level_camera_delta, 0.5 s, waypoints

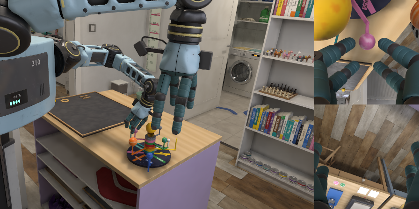R 51 183 457, 0 100 0, 29 0 96, 112, tips 19 -66 131, 19 66 131, -19 66 131, -19 -66 131. L -63 485 996, -36 91 20, -48 0 -88, 28, tips 18 22 131, 19 -22 131, -19 -18 130, -19 18 130. Base. Camera 1400, 3 35 94, 100 -9 0

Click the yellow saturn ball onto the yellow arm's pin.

R500500500 L499465500500500500500t500500500i500500500m500497501r500504501 B500500500
